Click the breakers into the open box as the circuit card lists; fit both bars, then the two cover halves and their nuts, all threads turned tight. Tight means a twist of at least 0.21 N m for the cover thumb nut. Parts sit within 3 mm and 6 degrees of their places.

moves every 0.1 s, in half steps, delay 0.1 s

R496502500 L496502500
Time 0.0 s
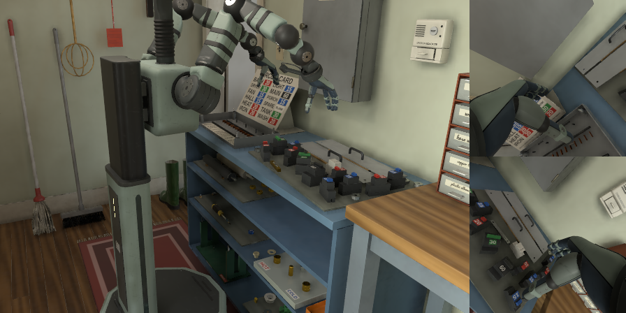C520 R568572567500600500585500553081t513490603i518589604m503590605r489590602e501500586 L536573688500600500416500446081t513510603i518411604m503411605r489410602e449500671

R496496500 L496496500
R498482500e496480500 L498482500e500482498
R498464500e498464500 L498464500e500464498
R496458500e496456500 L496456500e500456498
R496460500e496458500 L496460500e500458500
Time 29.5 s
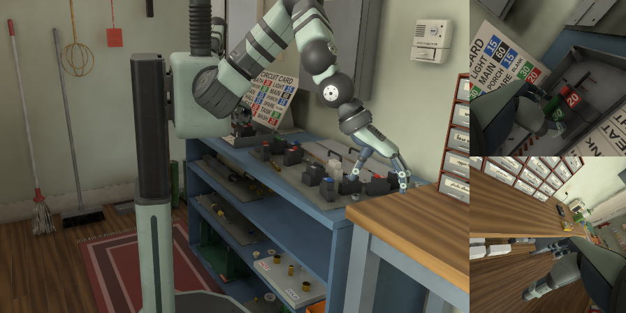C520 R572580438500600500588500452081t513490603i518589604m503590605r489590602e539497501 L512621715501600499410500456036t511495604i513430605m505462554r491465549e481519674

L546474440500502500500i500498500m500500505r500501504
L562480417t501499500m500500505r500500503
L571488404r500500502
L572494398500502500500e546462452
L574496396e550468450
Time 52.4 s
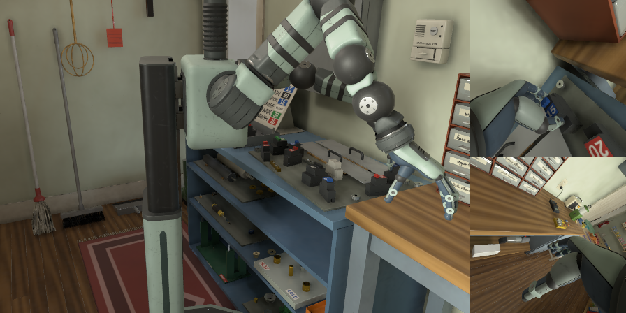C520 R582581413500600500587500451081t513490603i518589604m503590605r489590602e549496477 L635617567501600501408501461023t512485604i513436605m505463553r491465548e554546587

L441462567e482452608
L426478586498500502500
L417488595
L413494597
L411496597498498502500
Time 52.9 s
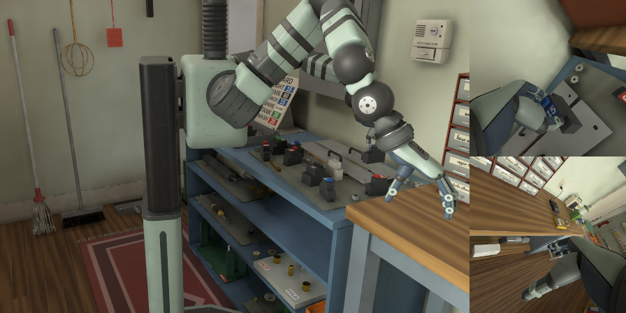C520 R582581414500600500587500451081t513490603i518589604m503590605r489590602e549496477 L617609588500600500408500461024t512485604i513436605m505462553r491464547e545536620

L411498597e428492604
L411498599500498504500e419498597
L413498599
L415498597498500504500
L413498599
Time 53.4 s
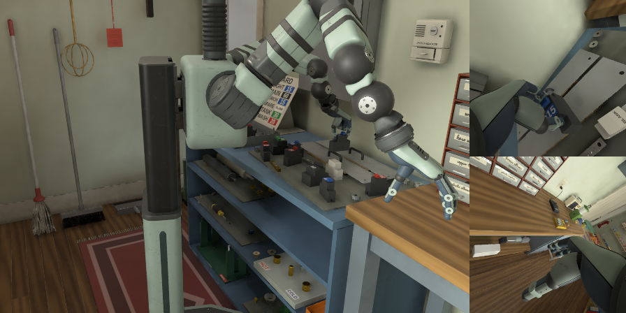C520 R582581414500600500587500451081t513490603i518589604m503590605r489590602e549496477 L594608615497600499409497459024t512485604i513436605m505462553r491464547e521536646

L411498599500498502500
L411498597500498502500
L413498597498498504500
L413498597
L413498597500498504500
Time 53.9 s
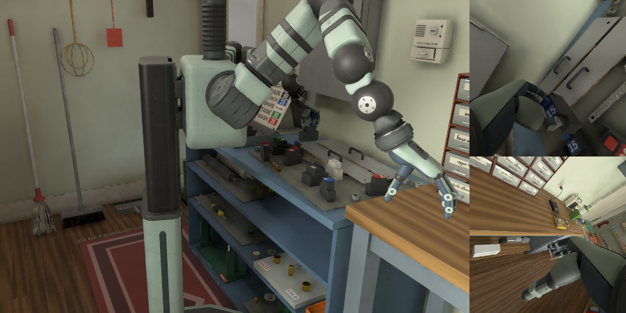C520 R582581414500600500587500451081t513490603i518589604m503590605r489590602e549496477 L572607639496600497409495459024t512485604i513436605m505462553r491464547e493542658

L413498597500498504500
L413498597500498504500
L413498595e419548484
L411498595500498504500e428538482
L411502595500498504500e440524481
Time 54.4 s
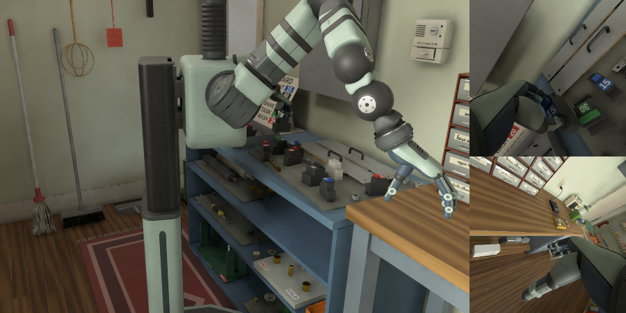C520 R582580414500600500587500451081t513490603i518589604m503590605r489590602e549496477 L549606666494600496410493458024t512485604i513436605m505462553r491464547e464558658

L413508593498498504500e455514483
L415518593t506460483r500499499
L420530586500500504500
L437544567
L457556545
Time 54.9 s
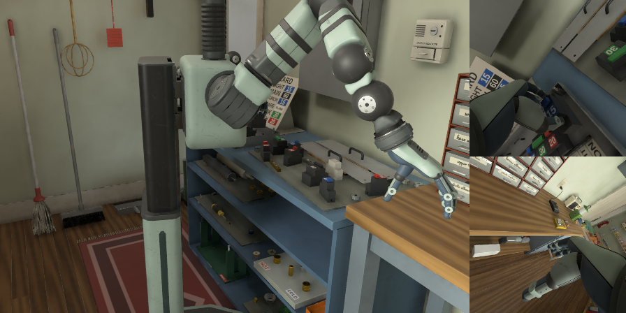C520 R582580414500600500587500451081t513490603i518589604m503590605r489590602e549497477 L524611694491599495410490457024t513485604i513436605m505462553r491463547e450563653

L478552522
L490538507
L496520500
hold
hold
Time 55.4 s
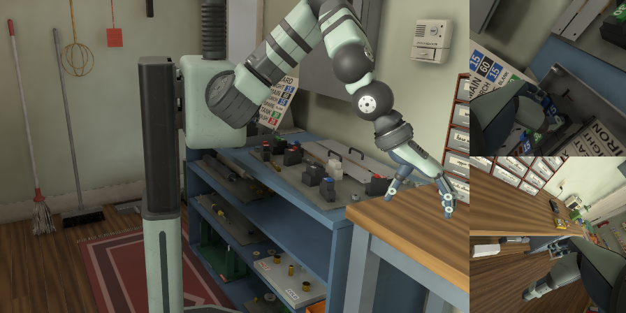C520 R582580414500600500587500451081t513490603i518589604m503590605r489590602e549497477 L520622699491599495410490457024t514485604i513436605m505462553r491463547e449565652

hold
hold
L500500496
L502500494
L502500494
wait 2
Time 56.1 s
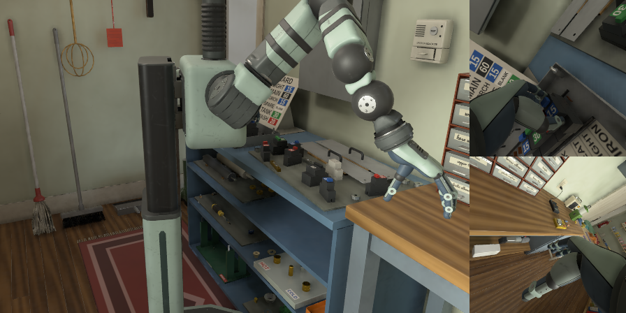C520 R582580414500600500587500451081t513490603i518589604m503590605r489590602e549497477 L520622698491599495410490457024t514485604i513436605m505462553r491463547e449565652

hold
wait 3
L498506506498502500500
L499514514
L499518510500502498500t503460483
L498518504
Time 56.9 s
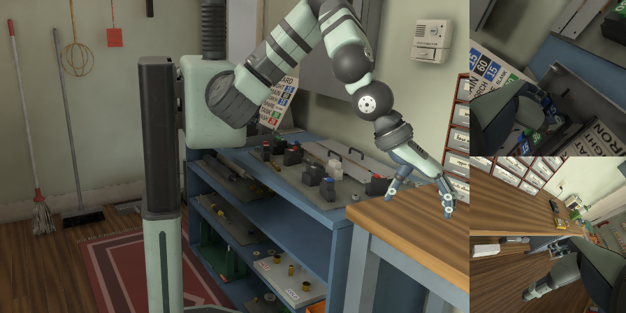C520 R582580414500600500587500451081t513490603i518589604m503590605r489590602e549497477 L520624700491599494410489458024t514485604i513436605m505462553r491463547e450564653

L502512502500500500500
L508506501
L502508498504500494500
L494512494507500485500
L492516495507500485500
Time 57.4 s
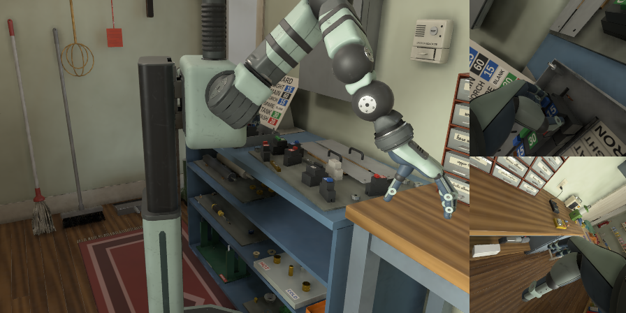C520 R582581414500600500587500451081t513490603i518589604m503590605r489590602e549497477 L520627700496600497409495458024t513486604i513436605m505462553r491463547e448566651

L492518495505500490500
L496522496
L496526498
L496530498
L498530498
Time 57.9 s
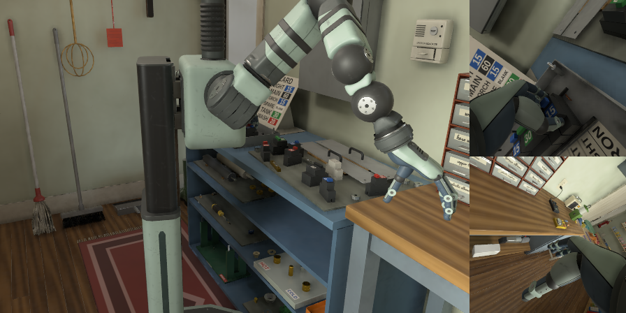C520 R581581413500600500587500451081t513490603i518589604m503590605r489590602e550497477 L520628700501600500409501458024t512486604i513437605m505462552r491463547e445568649

hold
hold
hold
L496522498t502477495i502521495
L496514498t500499500i500500501
L496512498t500501500i500499500
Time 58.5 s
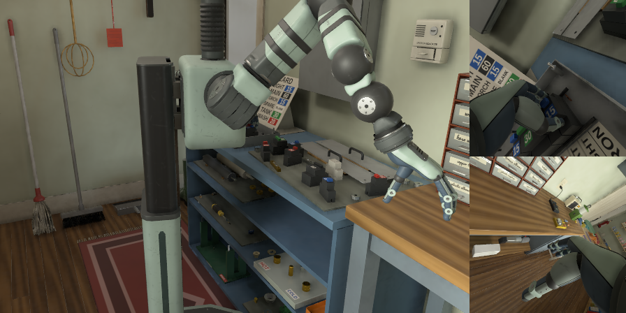C520 R581581414500600500587500451081t513490603i518589604m503590605r489590602e549497477 L520628700501600499409501458026t512487604i512436605m505462553r491463547e445568649

L496508498
L496504498t501500500i500499500
L496496498
L496480498500500500500t500504500i500496500
L500464496t501507500i501491500m500501504r500501504
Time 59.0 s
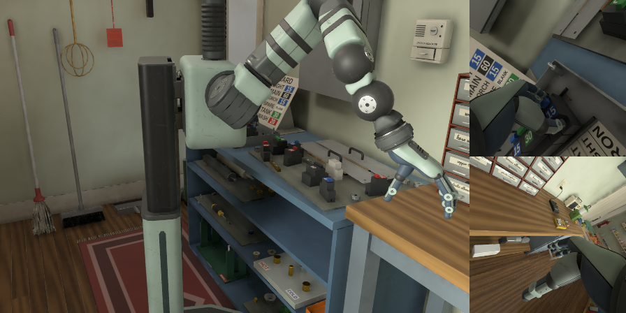C520 R582580414500600500587500451081t513490603i518589604m503590605r489590602e549497477 L520627700500600499409500458029t512489604i512434605m505462553r491463547e445568649

L511460481t500507500i500489500m500500505r500503505
L525464462i500494500m500500505r500501505
L545472434500502500500t500501500i500499500m500500505r500501504
L561480409500504500500i500502500m500500504r500501504
L570488396m500501504e519500511
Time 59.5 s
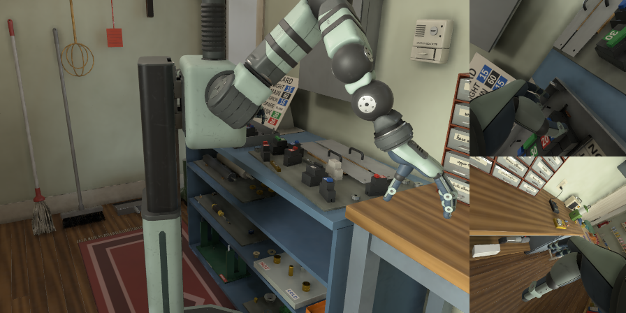C520 R582580414500600500587500451081t513490603i518589604m503590605r489590602e549497477 L529617686500600499409500459039t512496604i513425605m505463560r491466553e445567650

L574492392500504498500
L576494390r500500501
L574498392500504500500
L576500392500504500500
L576500390500504498500
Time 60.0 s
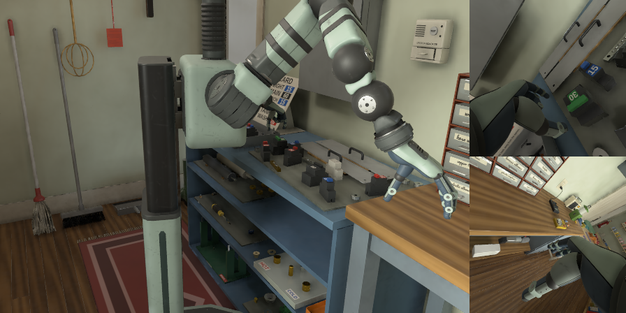C520 R582580414500600500587500451081t513490603i518589604m503590605r489590602e550497477 L550615656500600500407500462038t512496604i513426605m505464562r491466555e460560657

L574498390500504498500
L574498388500504498500
L574498388498504498500
L575498386498504500500
L573498386500504500500e659444450
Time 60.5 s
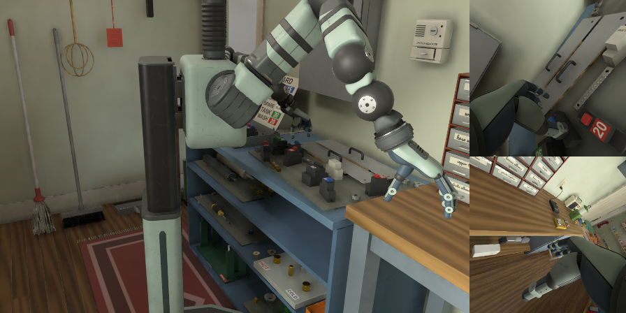C520 R582581414500600500587500451081t513490603i518589604m503590605r489590602e549496477 L568615629500600500406500465038t512496604i513426605m505464562r491466555e489545659

L574498388500504498500
L574500388498504498500
L572498390
L570498390500504500500e601484404
L572498390500504500500e587494401
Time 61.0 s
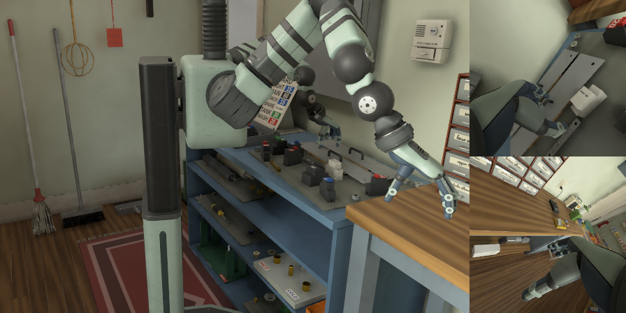C520 R582581414500600500587500451081t513490603i518589604m503590605r489590602e549496477 L591614596500600500405500468038t512496604i513426605m505464562r491466555e534534634

L572500392500504500500e574496396
L572500392500504500500e564502393
L570502394e552510392
L568506396500504500500e542516392
L557510413
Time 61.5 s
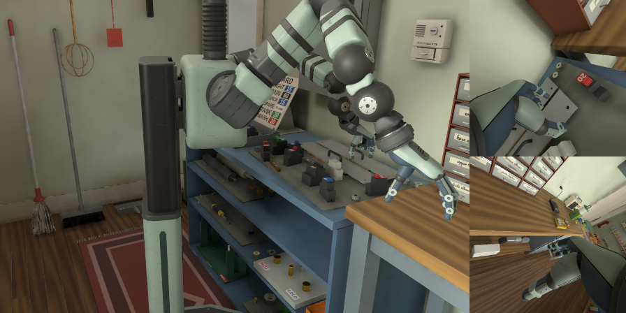C520 R582581414500600500587500451081t513490603i518589604m503590605r489590602e549496477 L609614569500600501404500471038t512496604i513426605m505464562r491466555e549535611

L545516430
L529520458500502498500
L516518477
L505512492
hold
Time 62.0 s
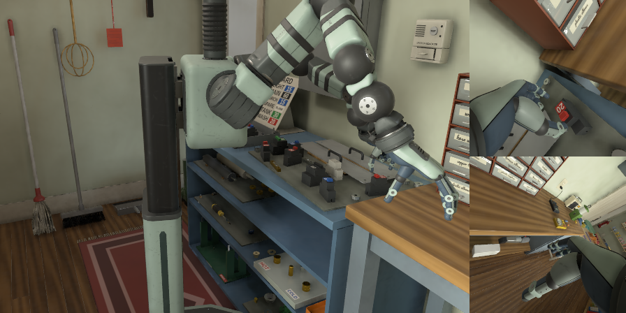C520 R582581414500600500587500451081t513490603i518589604m503590605r489590602e549496477 L619618554500600501404500473038t512496604i513426605m505464562r491466555e554542591

hold
hold
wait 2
L496502506
hold
hold
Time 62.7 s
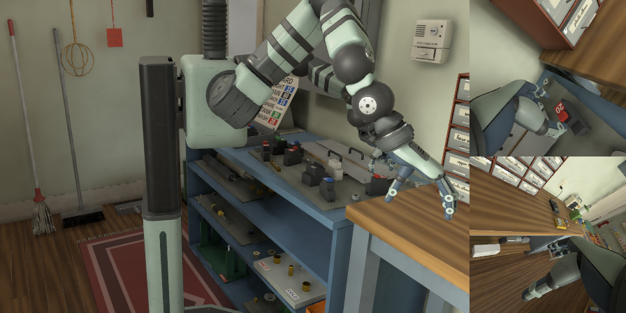C520 R582581414500600500587500451081t513490603i518589604m503590605r489590602e549496477 L619618555500600501404500473038t512496604i513426605m505464562r491466555e554542592

hold
hold
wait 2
L496514500t500496500i500504500
L496526498t500495500i500505500
L496534498t500495500i500505500
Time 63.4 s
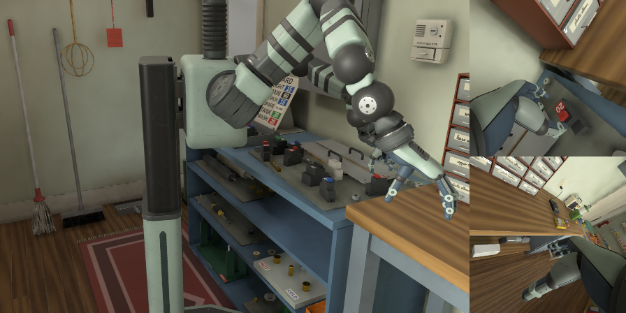C520 R582581414500600500587500451081t513490603i518589604m503590605r489590602e549496477 L619619555500600501404500473038t512495604i513427605m505464562r491466555e554542591

L496536500t500496500i500505500
L496530502t500496500i500505500
L496522502t500496500i500505500
L496512502t500496500i500505500
Lt501500500i500501500
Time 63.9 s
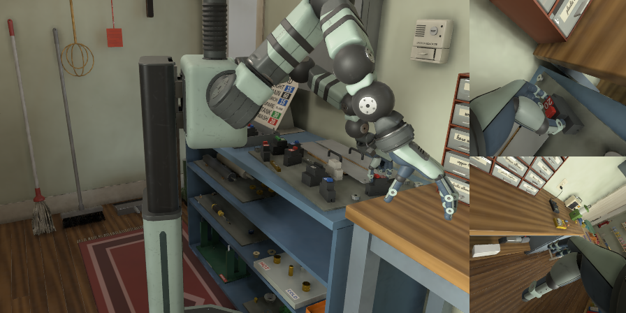C520 R582581414500600500587500451081t513490603i518589604m503590605r489590602e549496477 L619627554500600501404500473027t512489604i513435605m505464562r491466555e554547590

Lt501485498i501515497m500500499r500500499
Lt503470492i504530490m500500497r500500497
L498502500t504459485i506539483
Lm500500497
Lt504459484i506539482m500500497r500500498
Lr500500498
Li506540482m500500497r500500498
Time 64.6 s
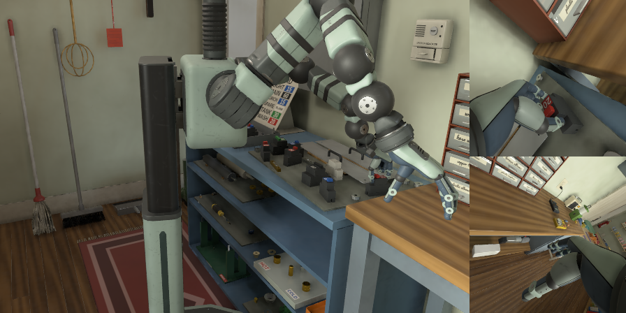C520 R582581414500600500587500451081t513490603i518589604m503590605r489590602e549496477 L618627554500600501404500473023t512486604i513437605m505464557r491466551e554547590

hold
L498498502m500500497r500499498
L496482506500498500500
L491460513500492500500
L475440534498478500500m500499499r500499498
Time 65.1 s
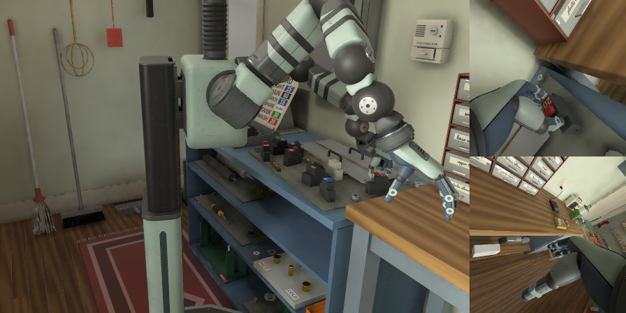C520 R582581414500600500587500451081t513490603i518589604m503590605r489590602e549496477 L618623555500600501405500470023t512486604i513436605m505464554r491465549e554544591

L458434559498462500500
L442444581498446502500e485434519
L431460596498436504500e479422512
L426476604500430504500e477426508
L422486606500426504500e475434508
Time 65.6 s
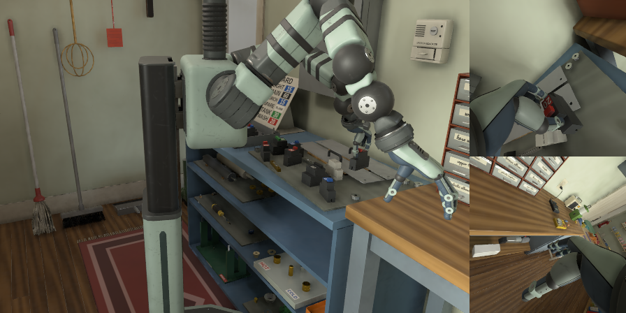C520 R582581414500600500587500451081t513490603i518589604m503590605r489590602e549496477 L602610577499600499432498427024t512486604i513436605m505463553r491465547e550527597

L422490608498424502500e473438510
L422494608498426502500e471444512
L420496609498426502500e469446514
L420494609498426502500e467450517
L422494608498426502500e468464533
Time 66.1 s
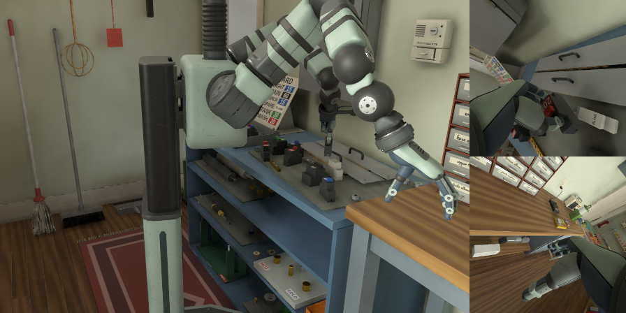C520 R582581414500600500587500451081t513490603i518589604m503590605r489590602e549496477 L583608604500600496489496401024t512486604i513436605m505463553r491465547e544516601

L422494608498426502500e468476547
L424494606498428502500e466482555
L424494606498426500500e463490565
L424494604498428500500e460490559
L424494604498428500500e460492555
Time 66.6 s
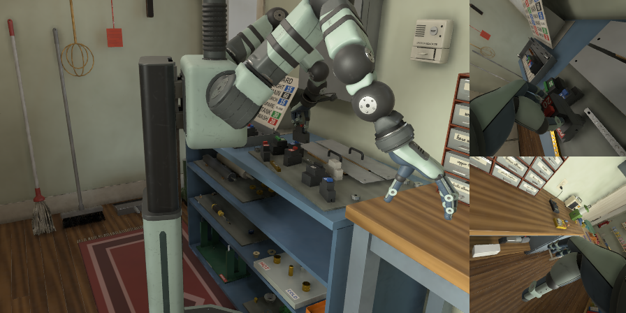C520 R582581414500600500587500451081t513490603i518589604m503590605r489590602e549496477 L561605636504600494562493422024t512486604i513436605m505463553r491465547e532510618

L424494604500428498500e458502559
L426496604500428498500e460506553
L424496606500428498500e465508545
L426494604500428498500
L426502604500428498500
